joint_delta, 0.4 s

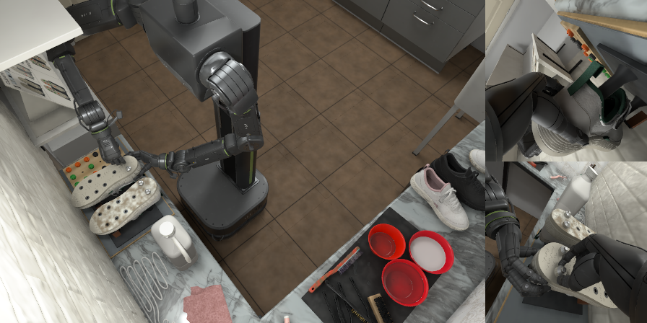R joints 80 38 -119 111 63 -25 13, 395 -43 186, -6 0 -100, 29 96 -2, 5, tips 8 26 104, 18 50 105, 5 38 59, -9 35 52, -18 34 47. L joints -16 5 -32 83 -16 27 -83, 390 -30 125, 100 -4 7, 4 100 0, 66, tips 14 7 104, 18 -69 106, 4 -73 106, -10 -75 103, -22 -71 92. Torso joints 861. Base. Camera 463 710 1271, -32 -37 -87, -76 65 0

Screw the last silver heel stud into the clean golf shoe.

R499500500501498499501499t506498500i495503500m500500500r500500500l500500500 L501501500501500499501485t497467502i500520497m499515497r500505500l500504501 B500500500
